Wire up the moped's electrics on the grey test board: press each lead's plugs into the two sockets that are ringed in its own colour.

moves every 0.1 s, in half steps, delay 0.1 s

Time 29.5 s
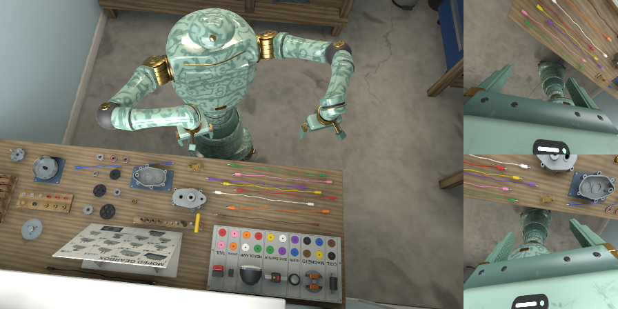C570 R466792373500600500404500472110e394748377 L581775373500600499404500473110e601745439

hold
R500504500 L500504500
R500518500e500516496 L500518500e499504503
R500536500e499534492 L499536498e500514504
R499550498e500546489 L501552497e503528503
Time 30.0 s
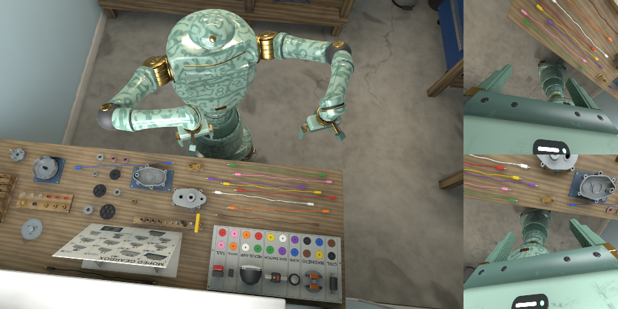C570 R466796373500600500404500473110e394752376 L581780373500600499404500473110e601746439

R501552497e500548487 L501554497e507536502
R500548500e500548487 L500548500e506536500
R501544502500500500500e500546487 L499542503e506536500
R499542503e500546487 L499540503e506536500
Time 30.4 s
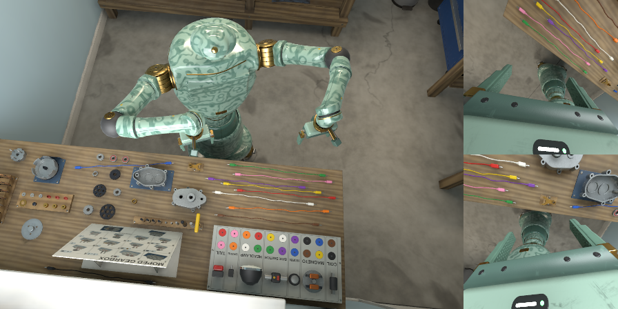C570 R466807372500600500404500472110e394762373 L581791372500600499404500473110e603754439

R499538503e500544487 L499538503e504534500
R499528503e500540489 L500528504e503528501
R500514504 Le498512501
R500500504 L500498504
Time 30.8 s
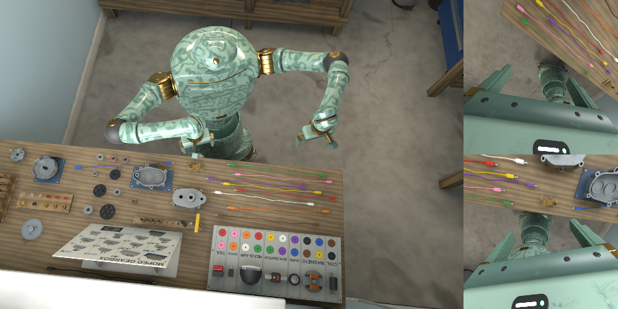C570 R466813372500600500404500473110e394769371 L581797373500600499404500473110e603759439

hold
hold
hold
hold
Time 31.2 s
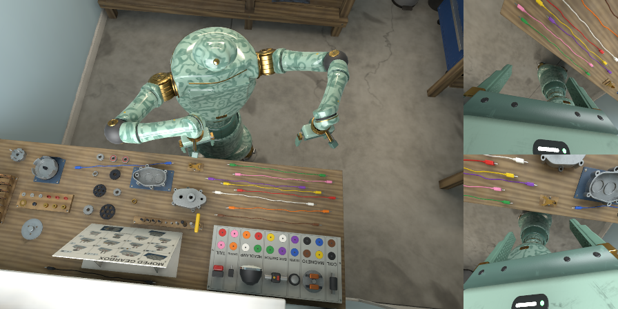C570 R466813373500600500404500473110e394769371 L581796373500600499404500473110e603759440

hold
R502502506501500497500
R505502509505502496500
R509504514509504495500e496500501
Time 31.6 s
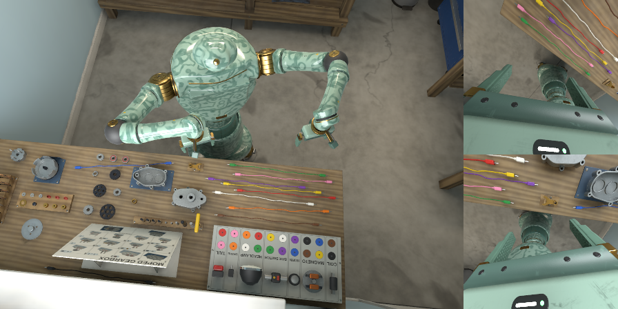C570 R466813374501600502404502473110e394770371 L581796373500600499404500473110e603759440

R513502519512506493500e495494504
R518502525516508490500e496500501
R522502530519512489500e496504500
R524502536523514487500e496506500
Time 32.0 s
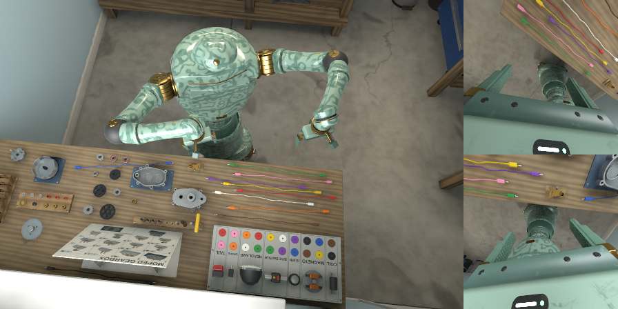C570 R469814378507599511403509478110e394770371 L581796373500600499404500473110e603759440

R530498540528516483500e494508500
R534492545532520482500e492508501
R539486548538524482500e496508500
R544480550542528482500e494506500
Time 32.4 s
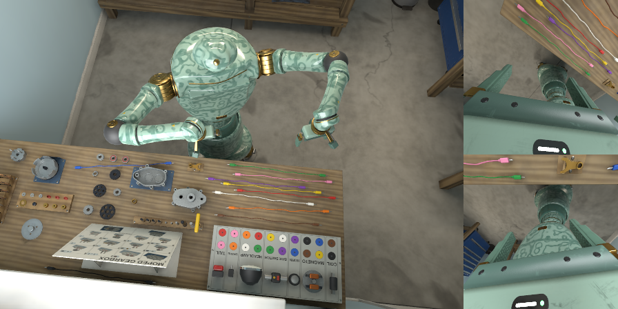C570 R476813386520594529403523494110e393771371 L581796373500600499404500473110e603759440

R548470550549534482500e492508501
R554460548553538483500e488506502
R558450541560544482500e490510502
R560438531565548485500e492510501
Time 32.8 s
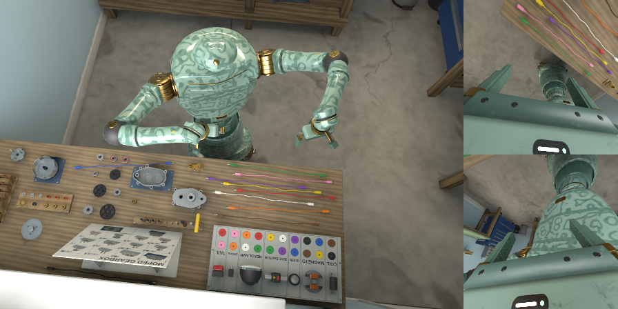C570 R488805397544572554410529533110e392772371 L581796373500600499404500473110e603759440

R562430518572554488500e488510502
R564424500578558491500e486510503
R563422479583560495500e485514501
R559424457591562498500e490512502
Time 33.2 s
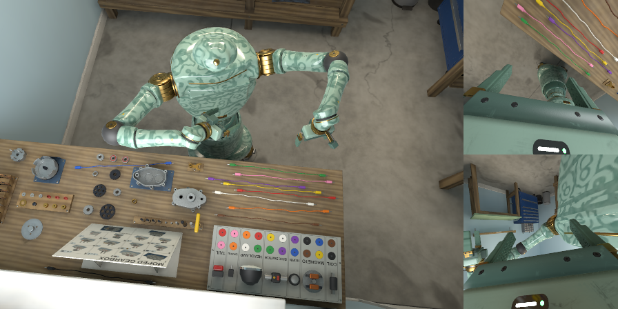C570 R499792399567541561430508571110e390773372 L581796373500600499404500473110e603759440

R554430433596566501500e488514502
R548442410599568504500e490516502
R537462391603568509500e490516502
R525486376607568512500e491514503
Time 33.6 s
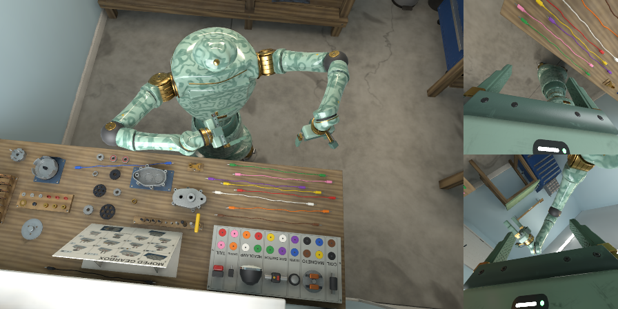C570 R510779384591507540469450581110e388775372 L581796373500600499404500473110e603759440

R512512365607570514500e491510503
R498540362608570516500
R481566368605572519500
R467590380600572523500e492506503
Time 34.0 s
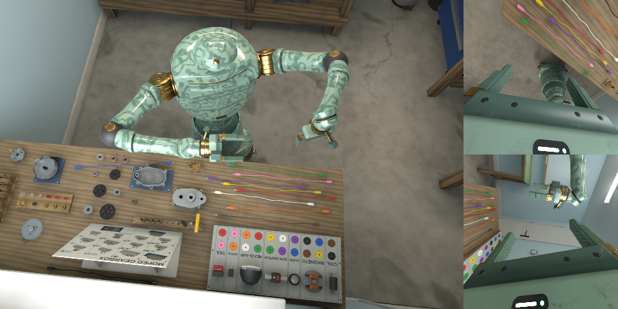C570 R513783356600505495507404526110e387777372 L581796373500600499404500473110e603759440

R451608396589572529500
R438620418577570536500e503492501
R426614444563566543500e504488500
R417606466551558547500e511482500
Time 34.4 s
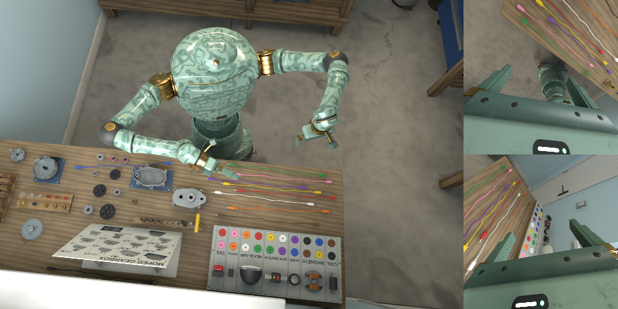C570 R500809335579546459525415453110e386776373 L581796373500600499404500473110e603759440

R408594483542550551500e513476501
R402580495533544554500e516470503
R398564508529538555500e518466504
R397548516525534557500e516470503
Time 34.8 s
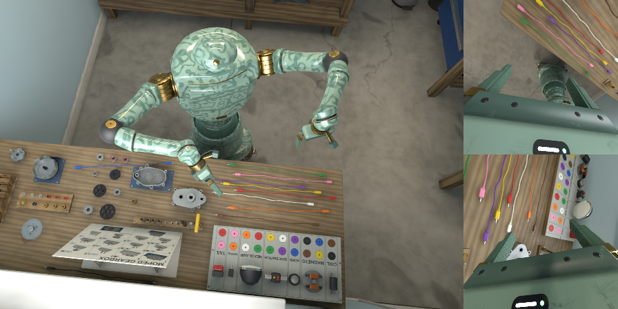C570 R481826333541580455532442425110e388771373 L581796373500600499404500473110e603759440

R399532522523528556500e516472503
R403518527519524553500e520472503
R409508529519520551500e517472505
R413498530515516548500e518476504
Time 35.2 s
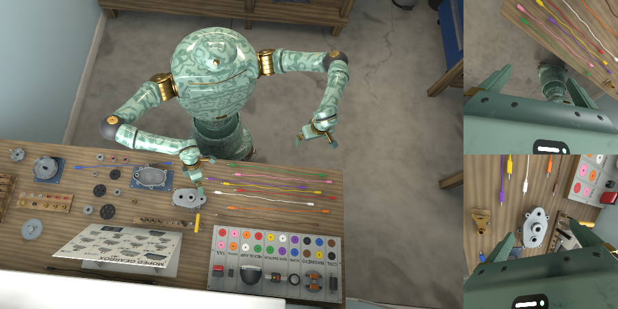C570 R460831338501593464534466412110e391766374 L581796373500600499404500473110e603759440

R421490529515512546500e515474505
R429484528513510542500e517476505
R438480523511508536500e512482504
R446478520510506533500e510484505
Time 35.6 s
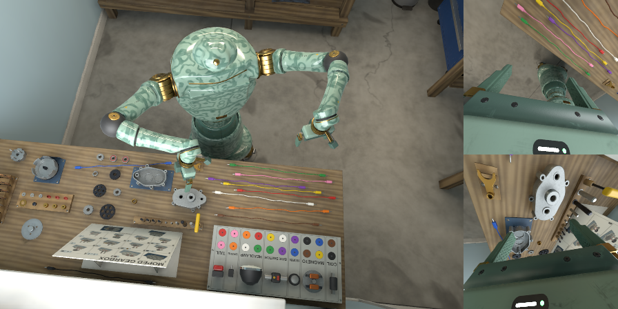C570 R447829343474593473535483408110e392763375 L581796373500600499404500473110e603759440

R453478517508504529500e510484505
R461478514507502525500e511488502
R470480511506500521500e508486504
R476484509506500517500e510488503
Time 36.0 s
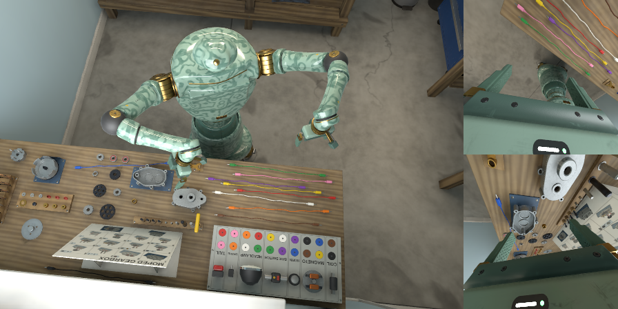C570 R438825346456587479535495406110e394760376 L581796373500600499404500473110e603759440

R481488507504500511500e507494502
R487490505503500508500e504498500
hold
hold
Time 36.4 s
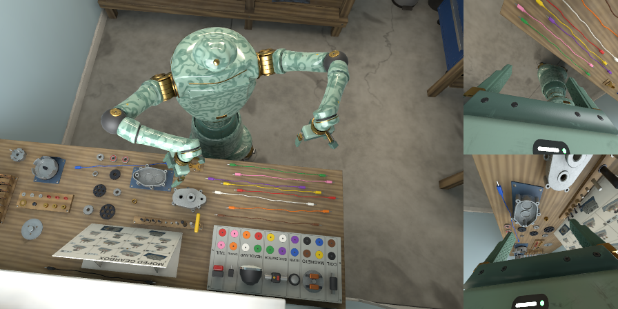C570 R434822347449584481536500407110e394759377 L581796373500600499404500473110e603759440

hold
L496500501500502500500
L479506501503514497500
L441520502507542491500e480490473
L398540508513576484500e462482454
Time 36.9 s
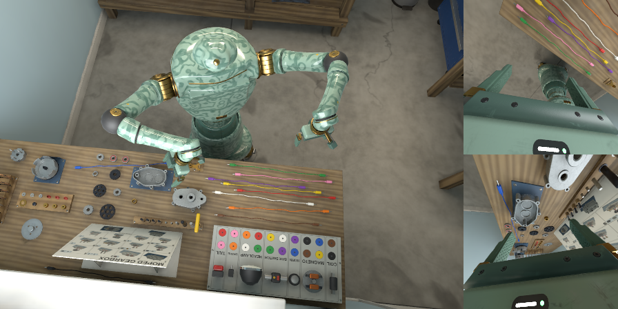C570 R435822347449584481536500407110e395758377 L580797373501600500403501476110e603759439

L365560522523606481500e445480437
L351574542531624480500e431482427
L361582562536626482500e424486428
L388578573538616486500e428492437
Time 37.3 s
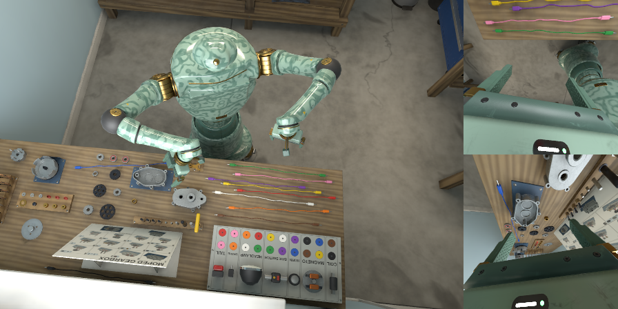C570 R434823347449584481535500406110e395758377 L551811379521597510417512555110e588755423

L421562569533594490500e442498453
L454538549522560496500e464502471
L479518525513526500500e484502487
L495504508504506500500
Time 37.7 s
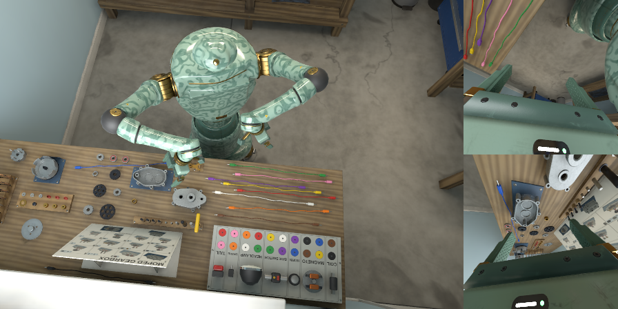C570 R434822347450584481536500407110e395758377 L536822390535593513462501593110e579754416

hold
hold
hold
hold
hold
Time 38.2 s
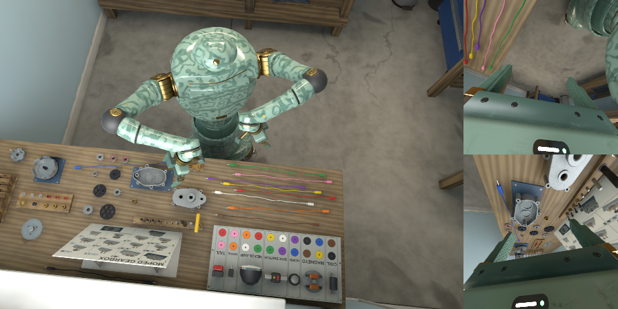C570 R434822347450584481536500407110e395758377 L536822391535593514463500593110e579754416

L500498500
hold
L501498502
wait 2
B500496497
B499489492
R496500501 B499480484
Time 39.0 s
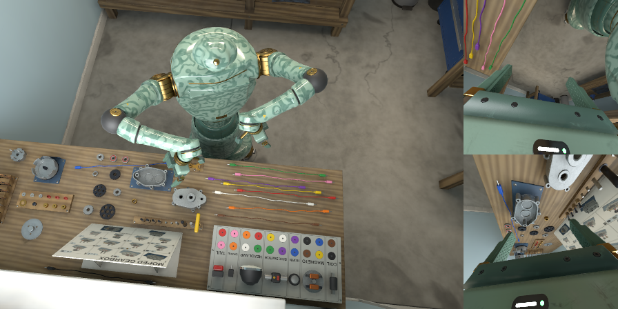C570 R434822347449584481535500406110e394758377 L536822391535593514463500593110e579754416

R494500500500500500500 B498470477
B498462471
B497455466
B496449461
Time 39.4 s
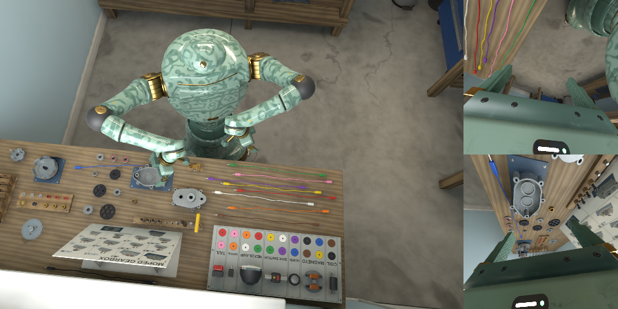C570 R411822348448584485528500404110e370758381 L516822384536593511470500595110e557754404

R497500503 B495445458
B495443457
B496443456
B496444457
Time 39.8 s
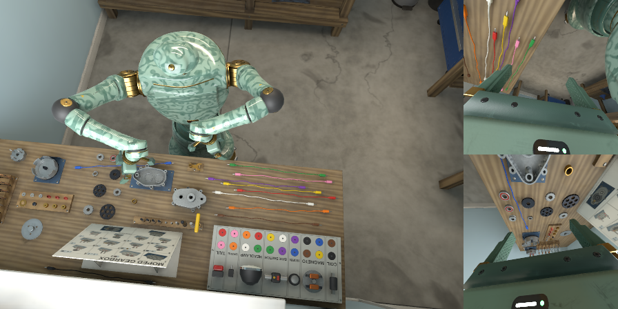C570 R373823353446584491516500401110e336758392 L482822376537593507482500598110e525754391

B496446459
B496450462
B497456466
B497464472
